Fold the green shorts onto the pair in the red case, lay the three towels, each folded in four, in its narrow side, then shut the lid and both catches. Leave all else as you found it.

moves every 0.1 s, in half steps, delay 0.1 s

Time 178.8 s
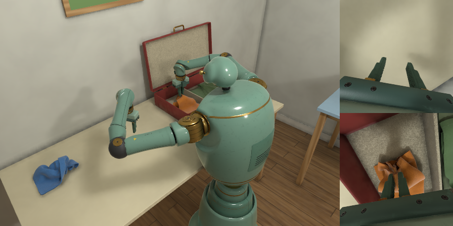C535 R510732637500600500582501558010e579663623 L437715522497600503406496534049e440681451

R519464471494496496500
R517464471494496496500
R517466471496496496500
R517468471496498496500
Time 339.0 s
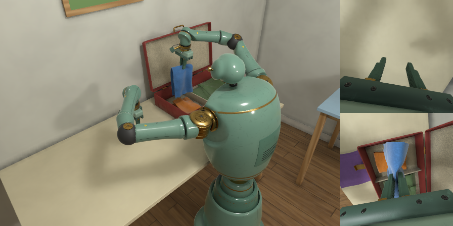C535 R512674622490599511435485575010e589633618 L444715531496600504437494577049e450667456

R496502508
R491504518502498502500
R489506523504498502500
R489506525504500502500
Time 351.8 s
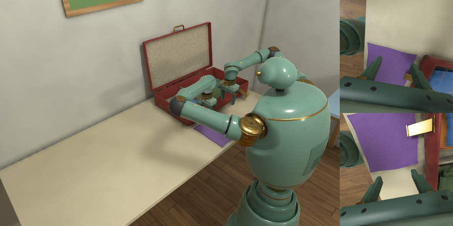C535 R580717587500600500433500575070e647654615 L543716551500600500433500575068e504657491

L500498498
R500502500500500500497 L502500498
R504514498 L508514502500502500500
R510530497500500500497 L516530507500502500495
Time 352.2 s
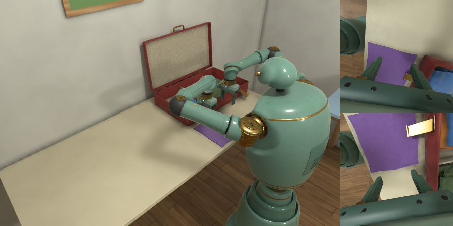C535 R580717587500600500433500575067e647654615 L543717551500600500433500574068e504657491

R514540495 L521542511
R514546495500502500496 L525548511500502500493
R514552495 L525552511
R514552495500502500495 L525554511502502498495
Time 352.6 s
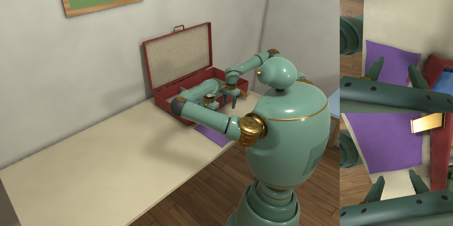C535 R583725586500600500434500575060e648658617 L547725553500600500434500575060e505663496

R512554495 L524554509
R510556495502502500495 L520554507500502500495
R508554496 L514552505500504500500
R506552498 L510552502
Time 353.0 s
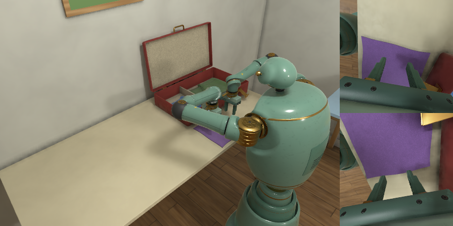C535 R585737585500600500435500576050e648665618 L552737556500600500435500576050e507671501

R504546498 L504546500
R502542498 L502540500
R500538500 L500536500
R500532500500500500500 L500532500
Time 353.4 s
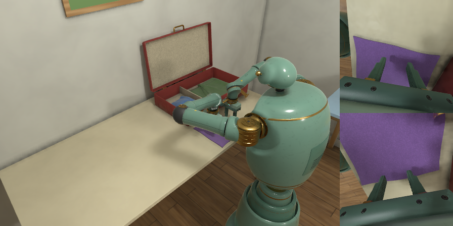C535 R586748584500600500435500576050e647672618 L553748556500600500436500576050e508678503

R502526500 L500524498
R500520500 L502518498
R500510498 L500510500
hold
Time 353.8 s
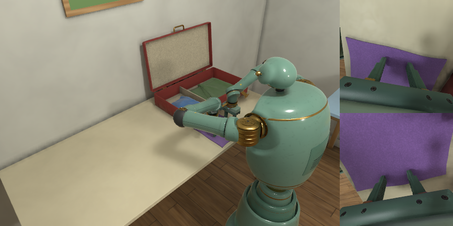C535 R586755585500600500435500576050e646675618 L553754556500600500436500577050e508682503

hold
hold
R500500500
R500504500 L502502498
R500506500 L502504498
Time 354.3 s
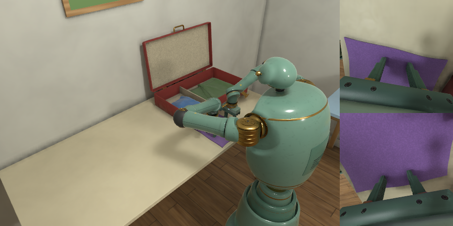C535 R586755584500600500435500576050e646676618 L553755556500600500436500576050e508683503

R500504500 L500504500
R502504500 L500504500
R502504500 L500504500
R500504500 L500504500
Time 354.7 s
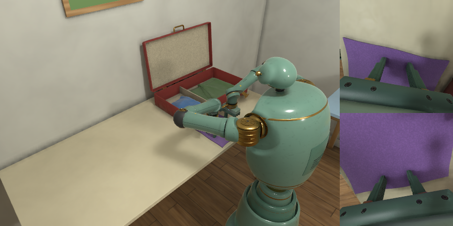C535 R586756585500600500435500576050e646677618 L553756556500600500436500576050e508683503

R500506500 L500504500
L500504500
L500504500
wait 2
R502506500500500500490 L500504500500500500490
R502506500500500500490 L500504500500500500490
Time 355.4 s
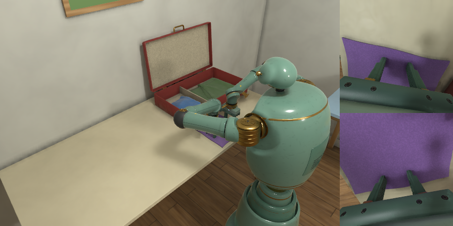C535 R586757585500600500435500576050e645677618 L553756556500600500436500577050e508684503

R500504500500500500497 L500504500500500500490
R500504500500500500503 L500504500500500500503
R500506500500500500493 L500504500500500500496
hold
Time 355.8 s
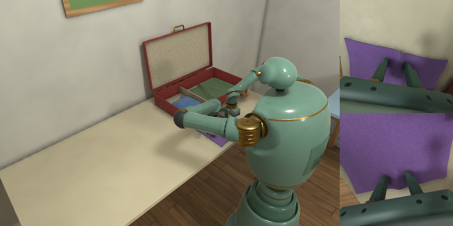C535 R586757585500600500435500576042e646677618 L553756556500600500436500577043e508684503

hold
R502504500
R502504500500500500493 L500504498500500500492
hold
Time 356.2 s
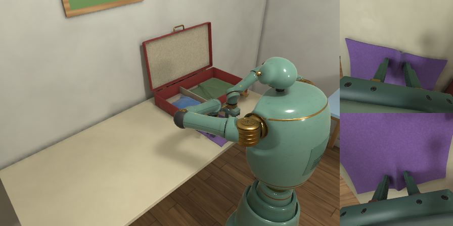C535 R586757585500600500435499576036e646677618 L553756556500600500436500577036e508684503

hold
R500506500
R500506500500500498494 L500504500498500500494
hold
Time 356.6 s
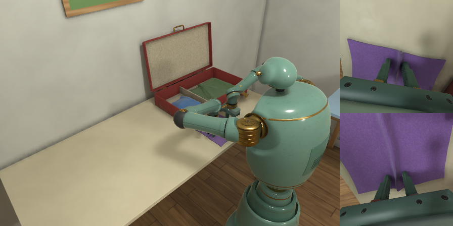C535 R586757585500600500435499576024e646677618 L553756556500600500436500577023e508684503

L498504500500500500500
R502504500
R502504500500500500492 L500506500500500500493
R502506500
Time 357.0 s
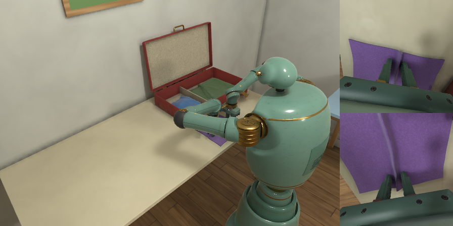C535 R586757585500600501435500576017e645677618 L553756556500600500436500577017e508684503

L500504498
hold
R500506500500500500494 L498504500500500500493
hold
R502504500
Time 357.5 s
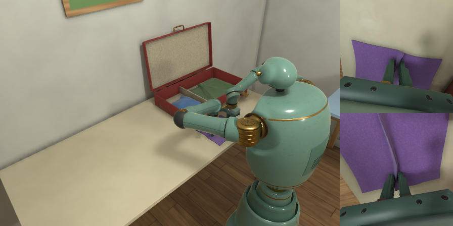C535 R586757585500600501435499576012e645677618 L553756556500600500436500577011e508684503

hold
R500506500500500500495 L500506498498500500495
hold
L500504498
hold
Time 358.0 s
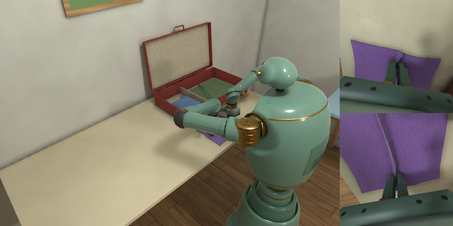C535 R586757585500600501435499576006e646677618 L553756556500600500436500577006e508684503

hold
hold
hold
hold
R502504498
L500506498
hold
R502506498
L500504498
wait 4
L500506498
hold
L500504498
R502506498498500498500
hold
hold
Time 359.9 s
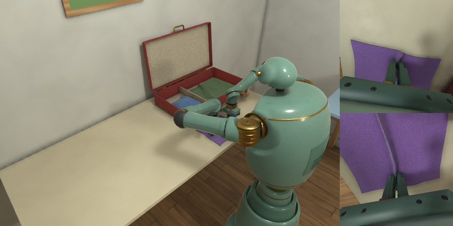C535 R586757585500600501435500576006e646677618 L553756556500600500436500577006e508684503

hold
R502504498
hold
R502506500 L500506498
hold
L500504498
hold
hold
hold
L500506498
hold
L500504498
hold
hold
hold
L500506498
hold
L500504498
hold
hold
hold
L500506498
hold
hold
L500504498
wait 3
L500506498
hold
hold
L500504498
hold
hold
L500506498
hold
hold
R502492498 L500492498
R502478498 L500478498
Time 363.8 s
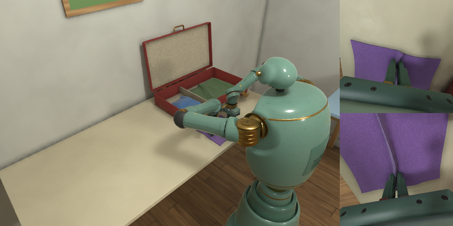C535 R586756585500600500435500576006e646677618 L553756556500600500436500577006e508684503

R500466500 L500466500500500500490
R500460500 L500460500
R500456498 L500456500
R500450498 L500450500
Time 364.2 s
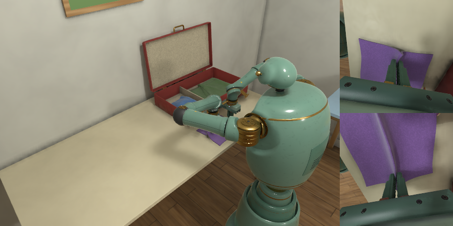C535 R586749585500600500435500576006e647673618 L553748556500600500436500577004e508679503

R500446500 L500446498500498500500
R500442500 L500442500
R500440500 L500440500
R500440500 L500440500
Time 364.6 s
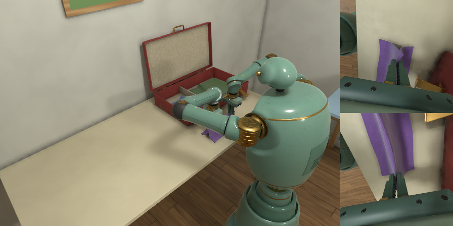C535 R586735585500600500435500576006e649664618 L553734556500600500435500576004e507668502

R500438500 L500438500
R500436500502502502500 L500436500500500502500
R498440502 L498438502504500504500
R496440504504500504500 L496440506506500504500
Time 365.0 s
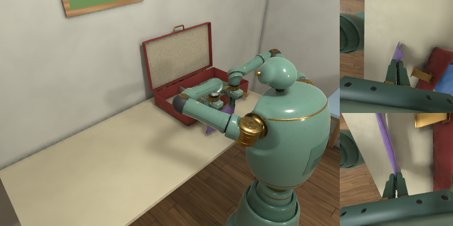C535 R586721585499600501436498577006e651656617 L553720556499600502435498576004e508658500

R494444508506500504500 L494444508504500504500
R492446510506500504500 L492446510504500504500
R492450510506500502500 L491450512506500504500
R492456510506500502500 L492456510506500504500
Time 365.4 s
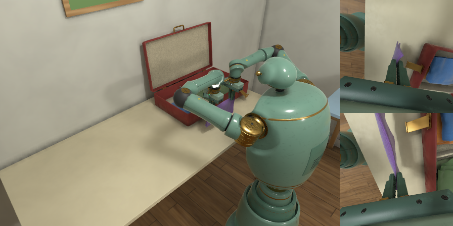C535 R584710587496600505436494576006e652651616 L552710558496600505436494576004e509652499

R492462510504500504500 L492462508
R494468508 L494468508502500502500
R498482504502500500500 L498480506
R500496500502500500500 L500496500502500502500
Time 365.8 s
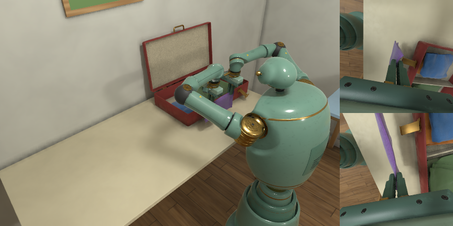C535 R583702588494600507436491576006e653646614 L550702560494600507436491576004e510647498

hold
L500500500
hold
hold
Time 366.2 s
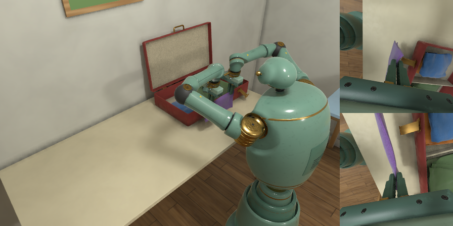C535 R583702588494600508436490576006e652646614 L550702560494600508436490576004e511647498

hold
hold
hold
hold
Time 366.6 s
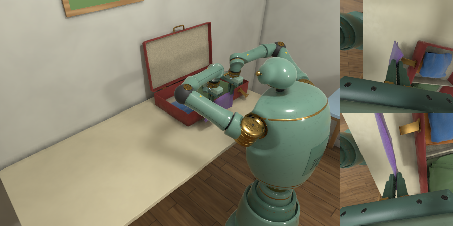C535 R583702588494600508436490576006e652646614 L550702560494600508436490576004e511647498

hold
hold
hold
hold
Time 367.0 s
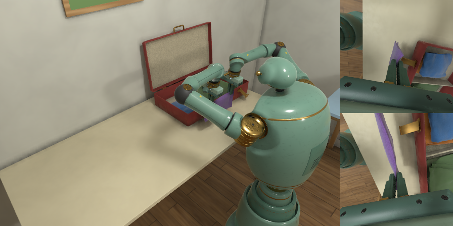C535 R583703588494600508436490576006e652646614 L550702560494600508436490576004e511647498

hold
hold
hold
hold
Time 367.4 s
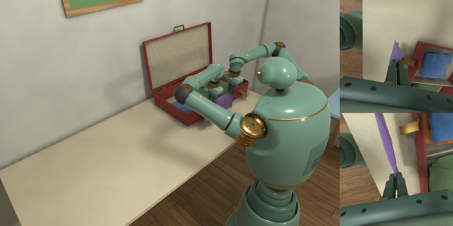C535 R583703588494600508436490576006e652646614 L550702560494600508436490576004e511647498

hold
hold
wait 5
B499505500
B499513500
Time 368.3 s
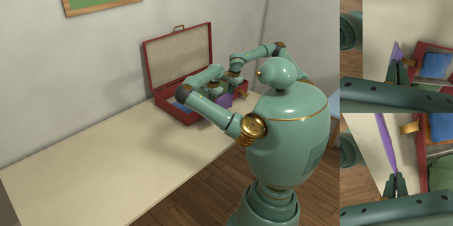C535 R583703588494600508436490576006e652646614 L550702560494600508436490576004e511647498

B499521500
B498528500
B498535500
B498543499
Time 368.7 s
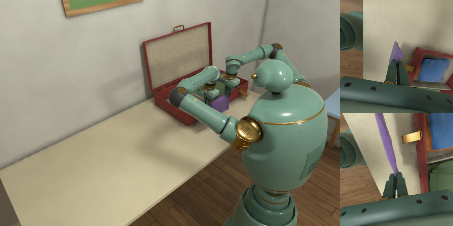C535 R575703581494600508436490576006e646646608 L542702553494600508436490576004e504647492

B497548499
B496552500
B496556500
B497558500
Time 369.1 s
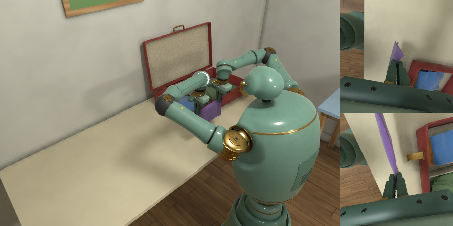C535 R560703565494600508436490576006e632646593 L527702537494600508436490576004e490647477

B497559500
B496558500
R502498500 B496557499
B497554499
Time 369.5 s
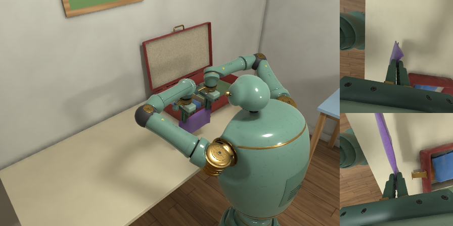C535 R541703547494600508436490576006e613646575 L508702519494600508436490576004e471647459

B497551500
B497547500
B498540500
B498534500
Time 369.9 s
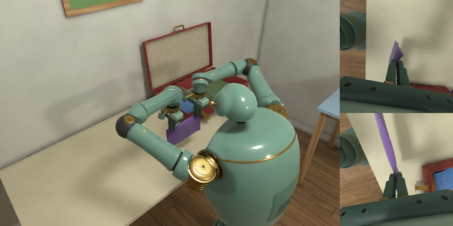C535 R526702531494600508436490576006e597646559 L493702503494600508436490576004e455647443

B498526500
B499518500
B500510500
hold
